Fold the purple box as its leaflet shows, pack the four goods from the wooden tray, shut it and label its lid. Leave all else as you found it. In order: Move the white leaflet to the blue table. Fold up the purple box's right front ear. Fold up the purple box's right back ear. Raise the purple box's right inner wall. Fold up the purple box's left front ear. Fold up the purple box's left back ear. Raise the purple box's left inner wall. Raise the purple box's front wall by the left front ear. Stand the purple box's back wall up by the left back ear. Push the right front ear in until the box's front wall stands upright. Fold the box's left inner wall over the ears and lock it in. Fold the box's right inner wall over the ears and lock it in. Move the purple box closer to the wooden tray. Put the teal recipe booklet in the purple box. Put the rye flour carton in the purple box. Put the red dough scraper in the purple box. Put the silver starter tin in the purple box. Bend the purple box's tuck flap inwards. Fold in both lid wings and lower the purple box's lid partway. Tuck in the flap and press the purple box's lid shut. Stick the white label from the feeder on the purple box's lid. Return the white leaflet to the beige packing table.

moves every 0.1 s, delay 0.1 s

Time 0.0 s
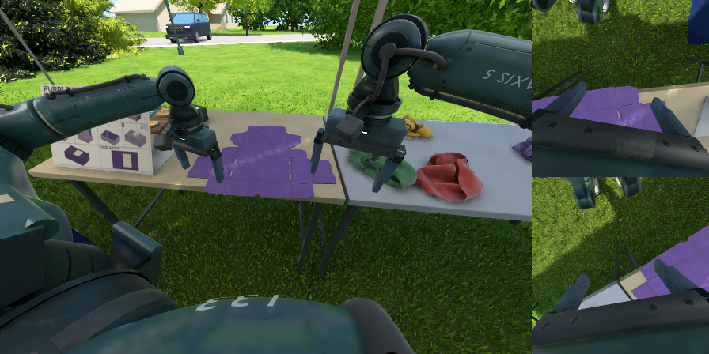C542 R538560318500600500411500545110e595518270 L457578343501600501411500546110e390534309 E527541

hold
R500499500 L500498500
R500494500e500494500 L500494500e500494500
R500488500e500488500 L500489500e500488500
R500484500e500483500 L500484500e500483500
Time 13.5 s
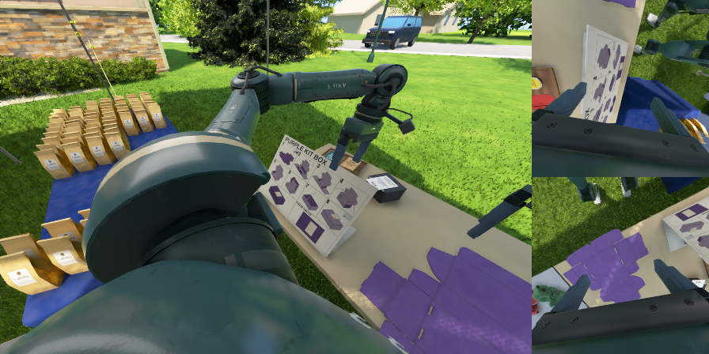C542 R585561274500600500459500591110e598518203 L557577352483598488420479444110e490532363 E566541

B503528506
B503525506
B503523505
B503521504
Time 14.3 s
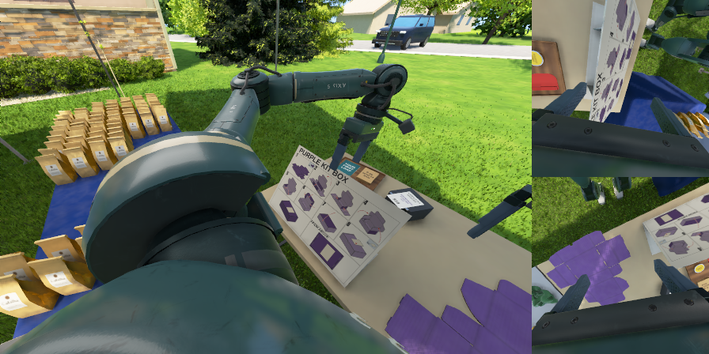C542 R585561274500600500459500591110e599518200 L557577352483598488420479444110e491532361 E566541

B501507501
B501504501
hold
hold
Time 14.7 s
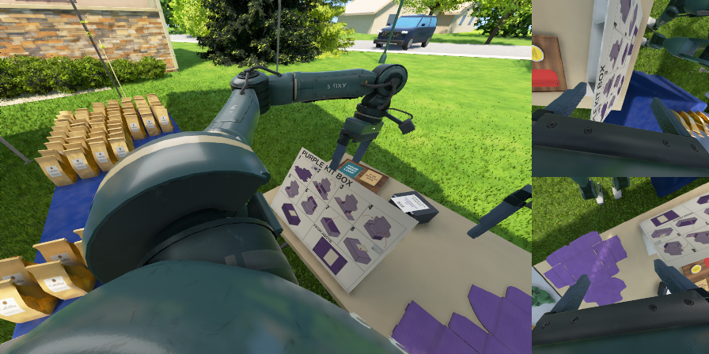C542 R585561274500600500459500591110e599518200 L557577352483598488420479444110e491532361 E566541

L509507506496500506460
L518515513492501512460
L522519515490502514460
L520518514491501514460e553503482
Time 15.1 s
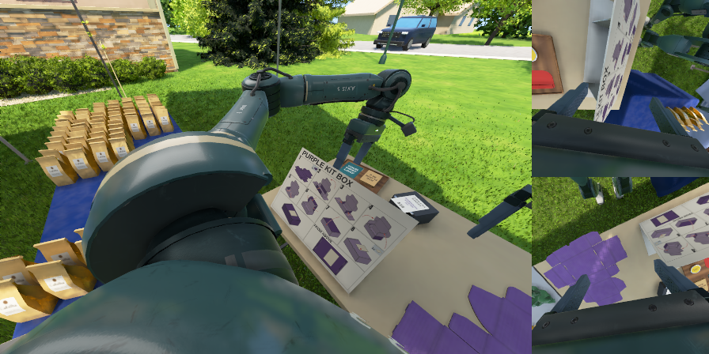C542 R585561274500600500459500591110e599518201 L562581356471594480423465447096e506533358 E566541

L511517508493501510460e539500484
L503519503496501506460e520500489
L496521498499500502460
L491522495500500500462
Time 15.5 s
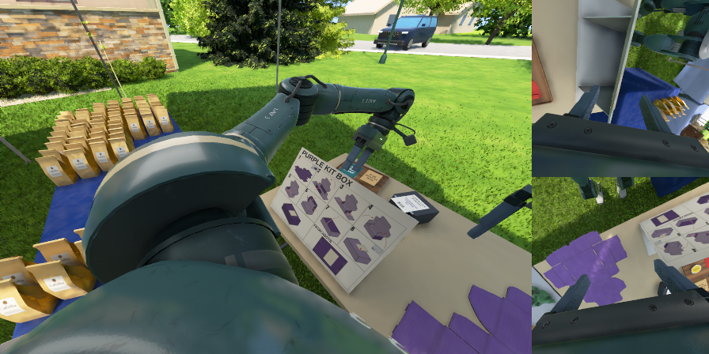C542 R585560274500600500459500591110e599518201 L566588359458587472428450452064e517533353 E566541

L488523493
L490522493
L494513496
L498504499
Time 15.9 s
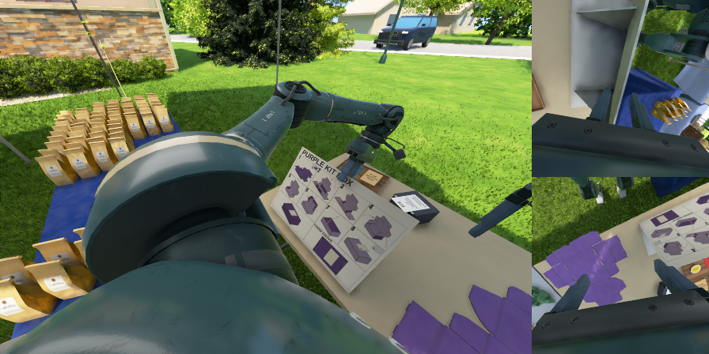C542 R585560274500600500459500591110e599518201 L562599356458587472428450452026e512537355 E566541

hold
hold
L500500500500500500493
hold
hold
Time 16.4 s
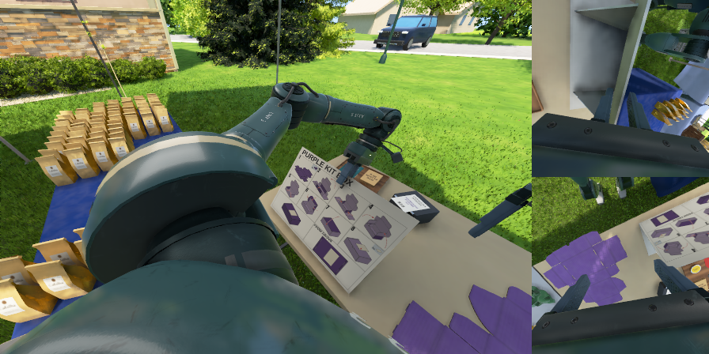C542 R585560274500600500459500591110e599518201 L561599355458587472428450452020e512537355 E566541

L500500500500500500493
hold
L500500500500500500495
hold
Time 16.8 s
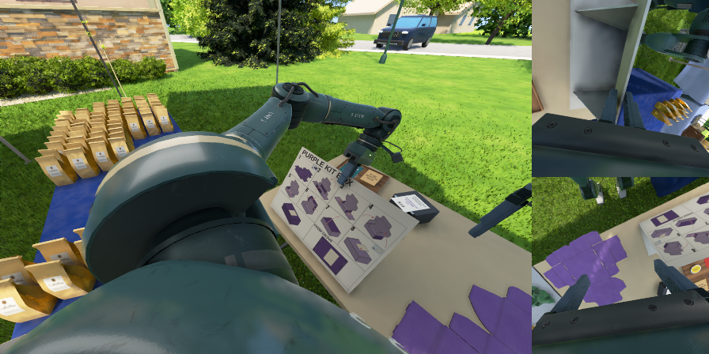C542 R585560274500600500459500591110e599518201 L561599355458587472428450452008e512537355 E566541

L500500500500500500497
hold
hold
L500496500
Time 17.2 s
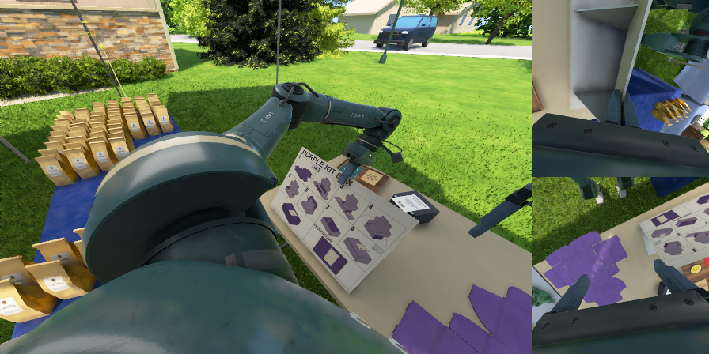C542 R585560274500600500459500591110e599518201 L561599355458587472428450452003e512537355 E566541

L500489500
L500483500
L500481500
L500485500
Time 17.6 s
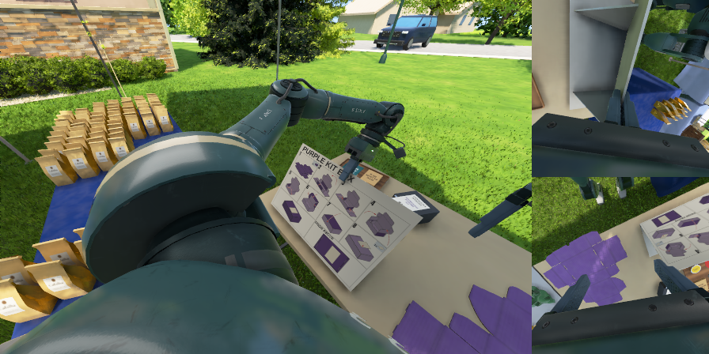C542 R585560274500600500459500591110e599518201 L561594356459587473428451452003e511535356 E566541

L501492500
hold
hold
hold
L489485496504499495500
